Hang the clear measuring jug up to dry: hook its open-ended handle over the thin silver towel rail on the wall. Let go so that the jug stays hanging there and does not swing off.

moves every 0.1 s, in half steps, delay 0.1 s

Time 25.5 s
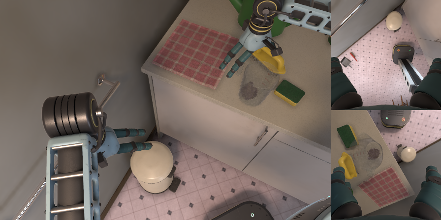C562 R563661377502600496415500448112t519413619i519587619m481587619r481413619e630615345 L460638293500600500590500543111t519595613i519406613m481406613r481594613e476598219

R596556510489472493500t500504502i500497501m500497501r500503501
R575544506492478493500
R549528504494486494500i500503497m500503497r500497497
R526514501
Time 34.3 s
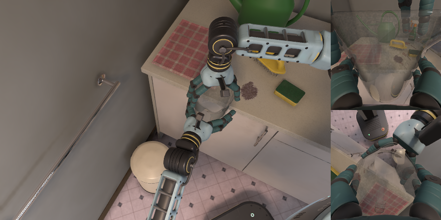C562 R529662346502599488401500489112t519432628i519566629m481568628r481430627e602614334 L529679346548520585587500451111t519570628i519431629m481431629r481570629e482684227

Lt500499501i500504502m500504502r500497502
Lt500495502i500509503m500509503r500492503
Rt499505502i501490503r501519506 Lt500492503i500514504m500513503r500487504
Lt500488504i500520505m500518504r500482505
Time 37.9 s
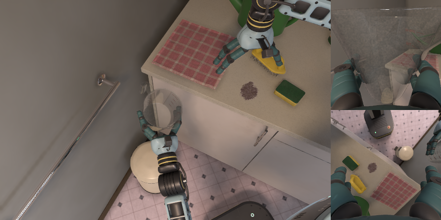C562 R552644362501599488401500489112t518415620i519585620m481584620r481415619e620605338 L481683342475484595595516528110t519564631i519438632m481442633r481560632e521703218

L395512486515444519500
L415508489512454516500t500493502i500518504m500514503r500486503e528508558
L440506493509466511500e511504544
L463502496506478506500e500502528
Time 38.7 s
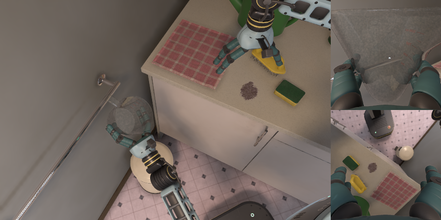C562 R552644362502599488401500489112t518415620i519585620m481584620r481415619e620605338 L460685339445469578575522562110t518565630i519438632m481442633r481560632e526705228

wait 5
R501498497
hold
hold
hold
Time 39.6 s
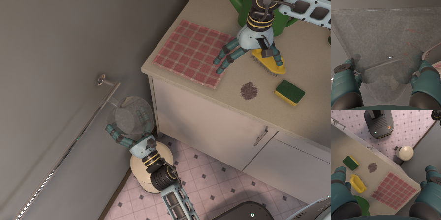C562 R552644362502599488401500489112t518415620i519585620m481584620r481415619e620605338 L460685339445470578575522562110t518565630i519438632m481442633r481560632e526705229

L498500501
L491506505
L478516510
L468526516
L463532519
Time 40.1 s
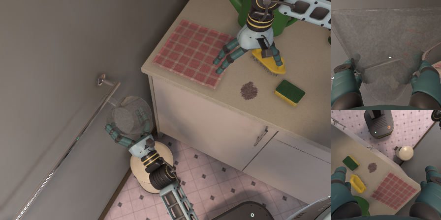C562 R552644362502599488401500489112t518415620i519585620m481584620r481415619e620605338 L457687340445469578575522562110t518565630i519438632m481442633r481560632e522705230

L463540519
L466548517
L467554514
L470560515
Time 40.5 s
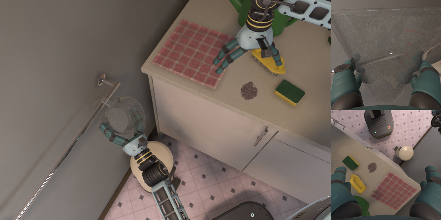C562 R551644362502599488401500489112t518415620i519585620m481584620r481415619e620605338 L451694344445469578575522562110t518565630i519438632m481442633r481560632e513703233

L471562514
L471562514
R503500498 L473558513
L479550512
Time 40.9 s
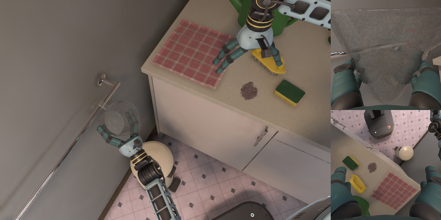C562 R551644362502599488401500489112t518415620i519585620m481584620r481415619e620605338 L446705347445469578575522562110t518565630i519438632m481442633r481560632e507700238

L486542508
L492532502
L497524499
L500514500
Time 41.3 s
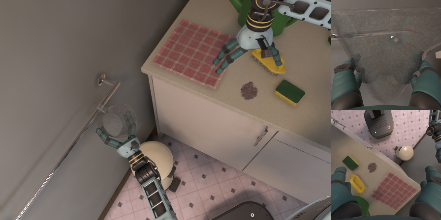C562 R552644362502599488401500489112t518415620i519585620m481584620r481415619e620605338 L443712348445469578575522562110t518565630i519438632m481442633r481560632e504698242

L502508499
hold
hold
hold
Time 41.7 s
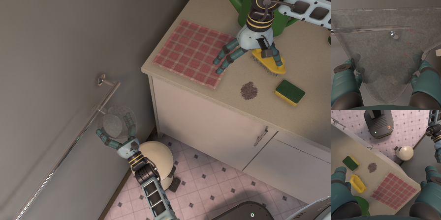C562 R552644361502599488401500489112t518415620i519585620m481584620r481415619e620605338 L442714348445469578575522562111t518566630i519437631m481441633r481561632e504698243

L503500498t500495502i500513503m500511502r500489503
Lt500498501i500504501m500504501r500496501
Lt500501500i500499500m500499500r500501500
Lt500503500i500497500m500497500r500503500
Lt500505499i500496499m500495499r500505499
Lt500506498i500494497m500490496r500509497
Lt500504498i500494497m500492497r500507497
Lt500501499i500496498m500494497
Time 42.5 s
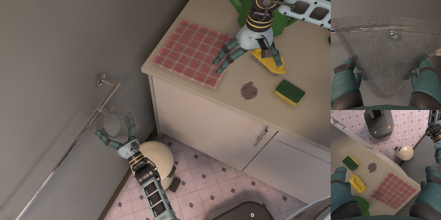C562 R552644362502599488401500489112t518415620i519585620m481584620r481415619e620605338 L443714348445470578575522562111t518571629i519432630m481435631r481567631e504698243

Lt500499500i500499499m500497498
hold
Lt500504497i500495497m500494496r500505496
L503498498t500510494i500490494m500489493r500510493
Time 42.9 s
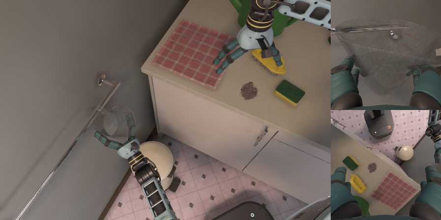C562 R552644362502599488401500489112t518415620i519585620m481584620r481415619e620605338 L443714348445470578575522562111t518571628i519429628m481430629r481570629e504698243

L506500494t500509494i500490494r500510493
L513504483
L521508472
L531514457
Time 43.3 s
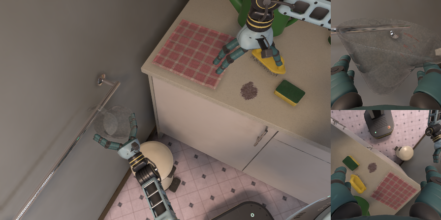C562 R552644362502599488401500489112t518415620i519585620m481584620r481415619e620605338 L444715347445470578575522562111t518580622i519420623m481420623r481580622e505699241

L540518445
L545522437
L547522434
L548522435
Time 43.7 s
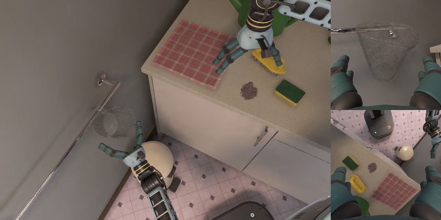C562 R552644361502599488401500489112t518415620i519585620m481584620r481415619e620605338 L450718338445470578575522562111t518581622i519419622m481420622r481581622e509701231

L547522436
L543520446
L534516455
L523510471
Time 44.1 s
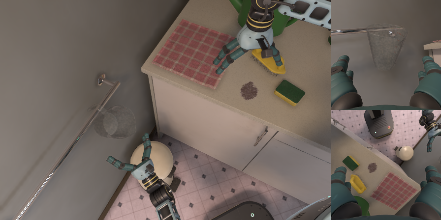C562 R552644361502599488401500489112t518415620i519585620m481584620r481415619e620605338 L457722328445470578575522562111t518581622i519419622m481420622r481581622e513702222

L513506483
L507502492
hold
hold
